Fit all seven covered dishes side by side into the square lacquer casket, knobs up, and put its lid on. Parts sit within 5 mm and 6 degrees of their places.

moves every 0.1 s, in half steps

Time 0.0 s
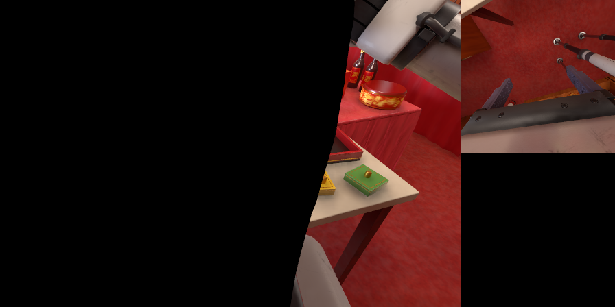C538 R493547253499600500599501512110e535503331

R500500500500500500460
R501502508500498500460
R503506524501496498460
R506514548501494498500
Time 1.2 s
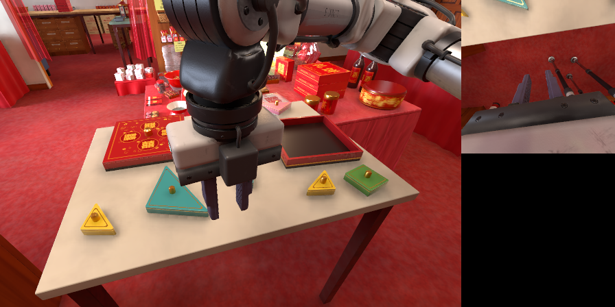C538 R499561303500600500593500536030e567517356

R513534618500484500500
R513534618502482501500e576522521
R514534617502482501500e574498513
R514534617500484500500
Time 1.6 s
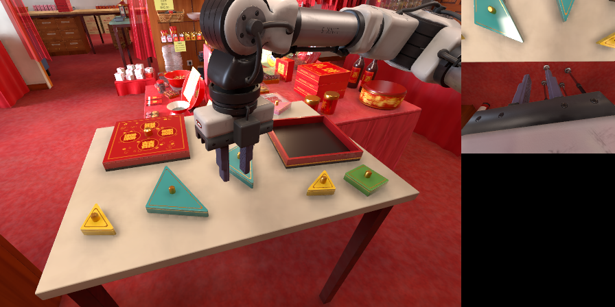C538 R502568328500600500588500548030e583522361

R515534618500484500500
R514534620502482501500
R513534618502482501500
R514534617503484500500
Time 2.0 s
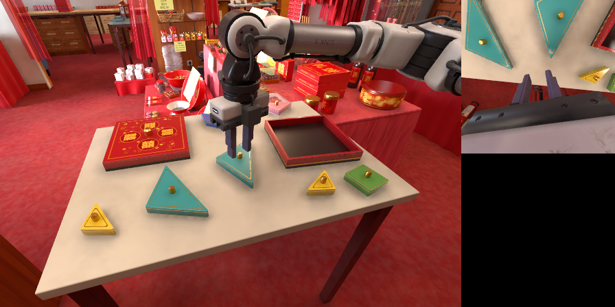C538 R505575351500600500582501558030e593527362

R514534617501484498500
R512532608500484500500
R510528595502486501500
R507522571502490501500
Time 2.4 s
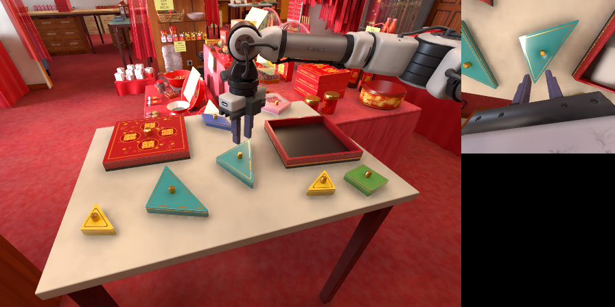C538 R508582376500600500574500567030e596531362

R505514549502492501500
R501514527
R500518510
R499516502
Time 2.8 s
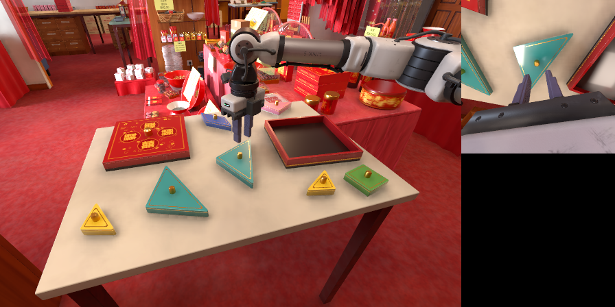C538 R508586381500600500572500569030e596533363

R500508500
hold
R501502498
hold
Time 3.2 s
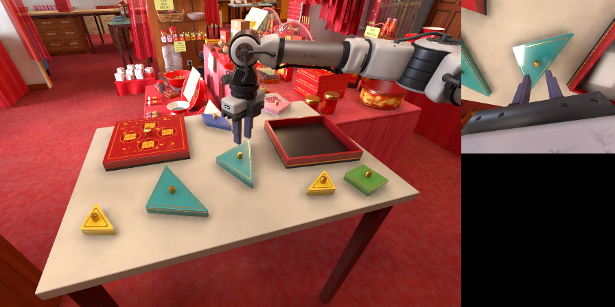C538 R508587381500600500572500569030e596533363

hold
R497502500
R494510501
R493520503500502500500
R493528503
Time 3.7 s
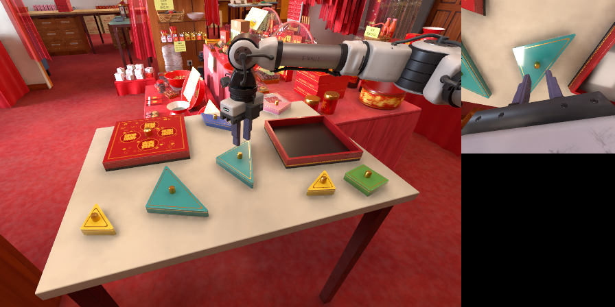C538 R508589381500600500573500569030e596535363

R493532503500502500500
R496530502
R497524500
R500514500
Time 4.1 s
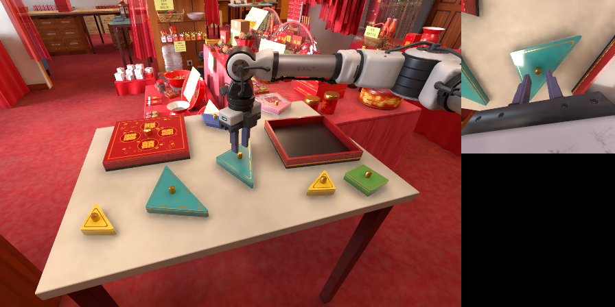C538 R507595381500600500573500568030e595537363

hold
R500500500
hold
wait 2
R499516502
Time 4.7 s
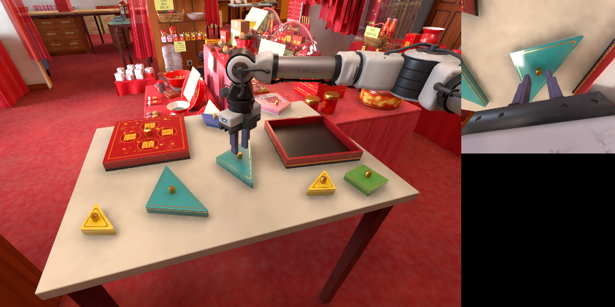C538 R507596381500600500573500568030e595538363

R499530502
R500532500
R500524500
R500512500
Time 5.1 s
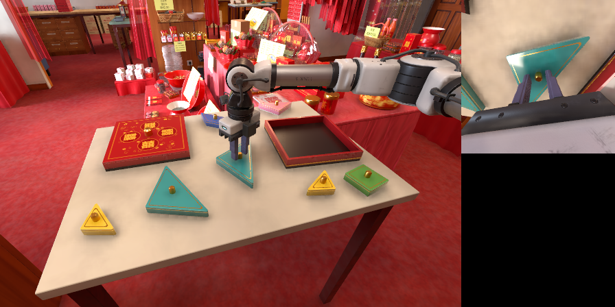C538 R506602382500600500573500568030e594541363

hold
hold
R500500500501500498470
hold
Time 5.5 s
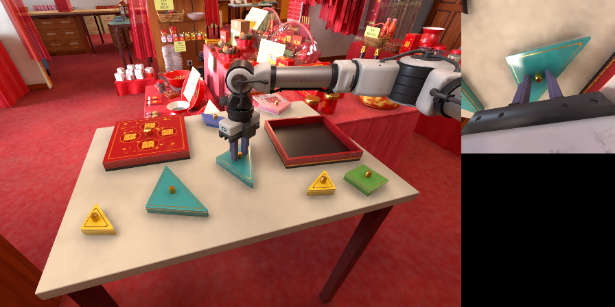C538 R506602382500600500573499568030e594541363

hold
hold
hold
hold
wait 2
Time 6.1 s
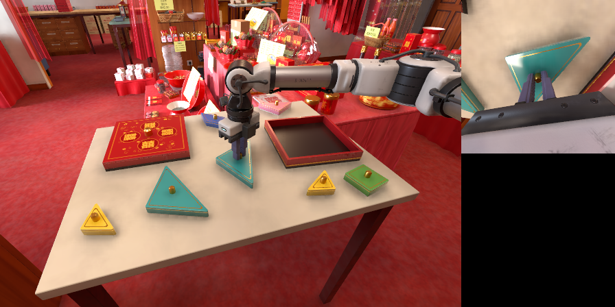C538 R506602382501600501573499568014e594541363

R500472500
R503444500500502500500
R513426502499510502500
R531424504500520500500
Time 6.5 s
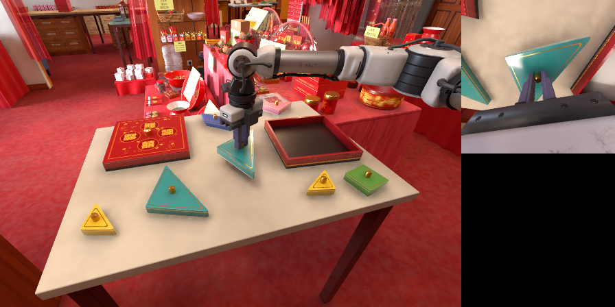C538 R508593382500600500575500566014e595536363

R555442509500536500500e551476497
R577466512500550500500e567492495
R596484516500562500500
R606492515500570500500
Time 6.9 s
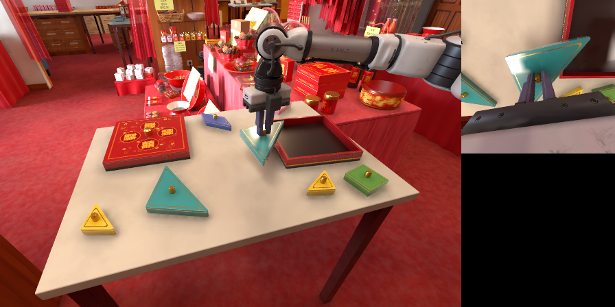C538 R526584385500600501596500529014e610532361

R612500514498572499500
R612500517498572499500
R611498519500574500500
R610498518500572500500
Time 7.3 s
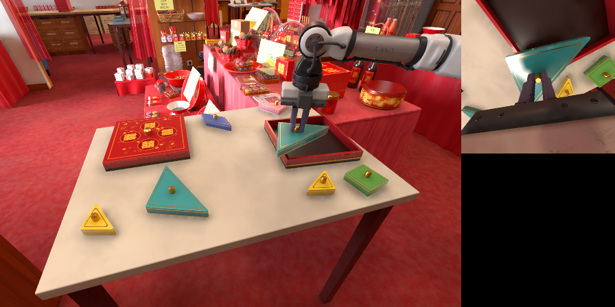C538 R550584388500600501597500475014e631532355

R599500515500564500500
R582506511500554500500
R559518509498538499500
R538528505498524499500
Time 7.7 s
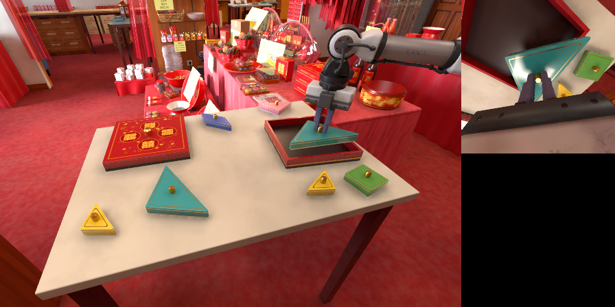C538 R566587391500600500582500443014e644533348

R518528503500512500500
R506522502
R500512500
hold
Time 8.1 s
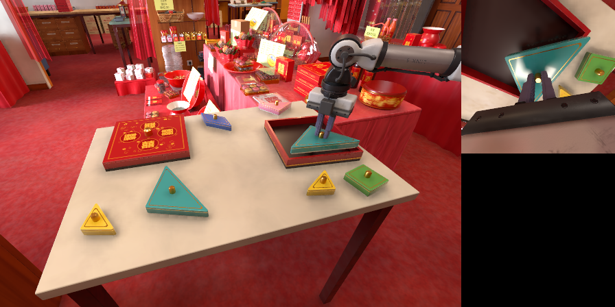C538 R568591391500600500580500440014e646535347

R500500500
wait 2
R502506501
R503512502
R503518502
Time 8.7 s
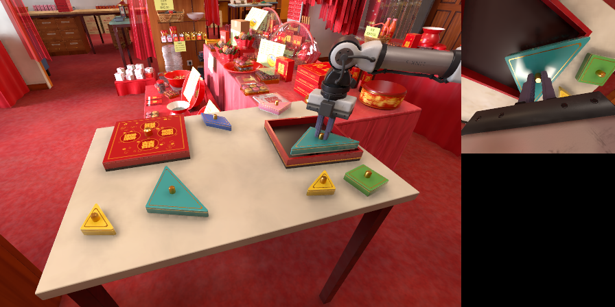C538 R568593391500600500580500440014e646536347

R502520501
R498522499
R500524497e501522498
R500520497e501520498
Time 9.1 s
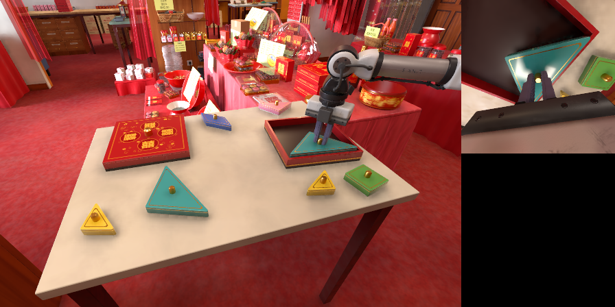C538 R568598391500600500580500440014e646539347

R501514498e500508500
R501508498
R501504498
hold
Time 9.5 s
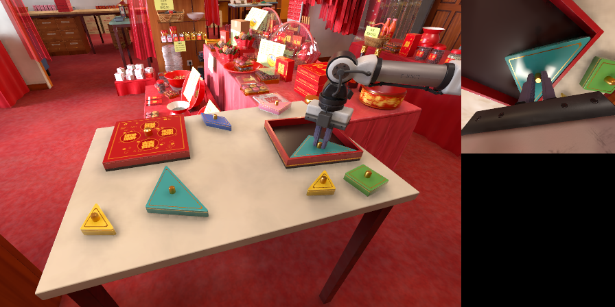C538 R568600391500600500580500440014e646540347

hold
hold
R500502500500500500516
hold
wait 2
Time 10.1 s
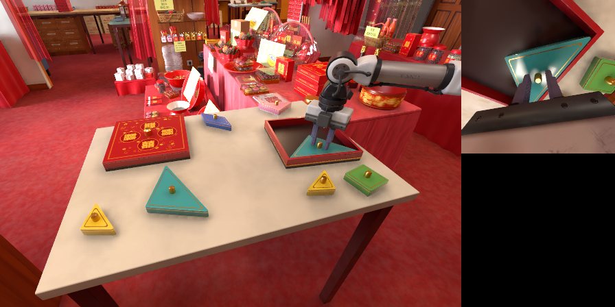C538 R568600391500600500580500440030e646541347

hold
hold
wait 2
R500474500
R496448499500502500500
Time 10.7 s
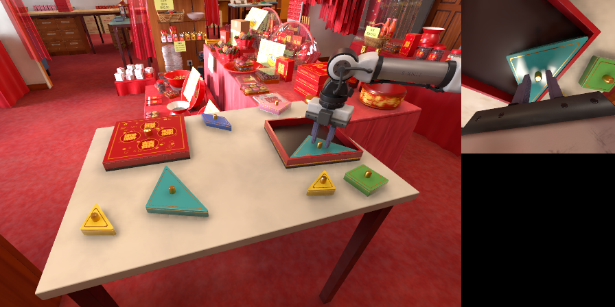C538 R568597391500600500580500440030e647540347

R485446494500510500500
R468462487500520500500
R441482476500536500500
R419494466500552500500
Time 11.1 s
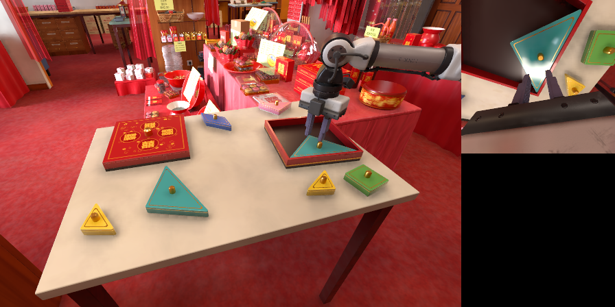C538 R559590387500600500566500425030e642535349

R398500458500566500500
R386502454500574500500e415500541
R379502450500578500500e401502541
R379500450500580500500e398500534
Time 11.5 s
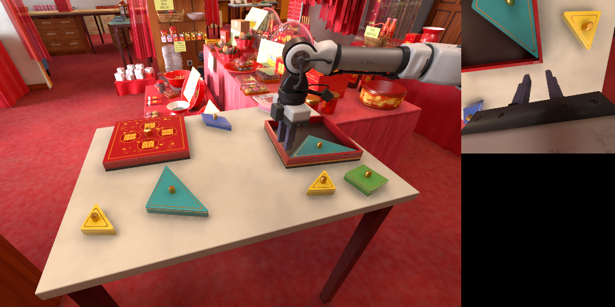C538 R534590377500600500517500402030e625534358

R381500451500580500500e395498529
R381500451500578500500
R379498450500578500500
R380504448500578500500
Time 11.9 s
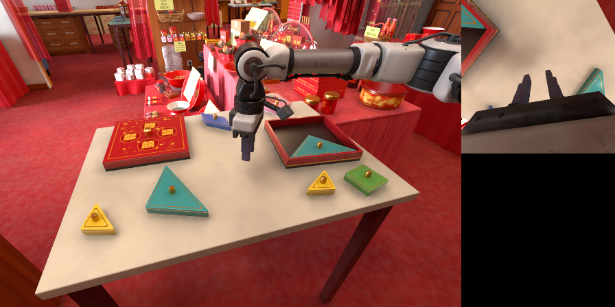C538 R508590366501600500460500408030e600533362

R381500451502578501500
R378500452502580501500
R378500452502580501500
R382500452502576501500
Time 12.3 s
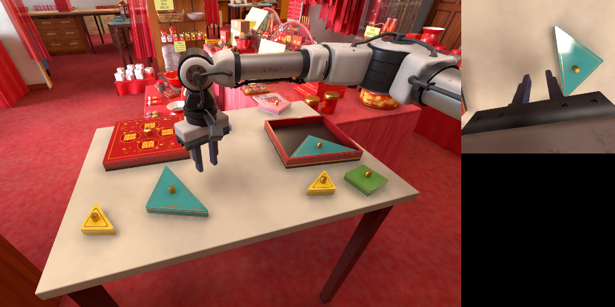C538 R482590356501600500416501446030e574532360

R394500456502568501500
R411502463502558501500
R437512475502542501500
R459524486500528503500
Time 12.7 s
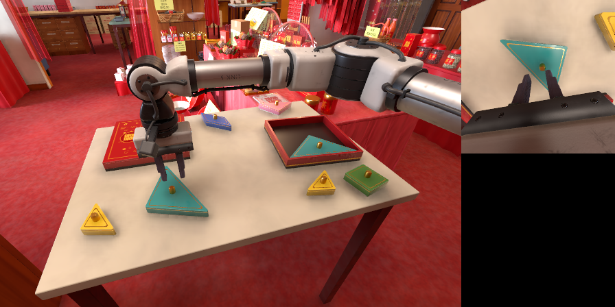C538 R465592349501600500402501481030e555532353

R480528494499514502500
R494524498
R500514500
hold
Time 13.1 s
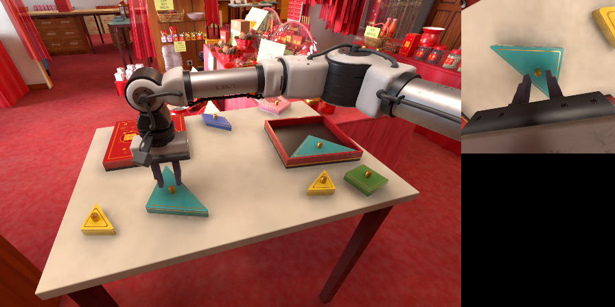C538 R463596348500600500401500485030e553535352

hold
hold
hold
R499516502
R500530500
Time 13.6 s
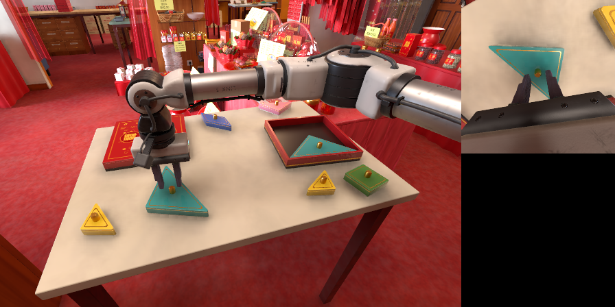C538 R463598348500600500401500484030e553536352

R500532500
R500524500
R500512500
hold
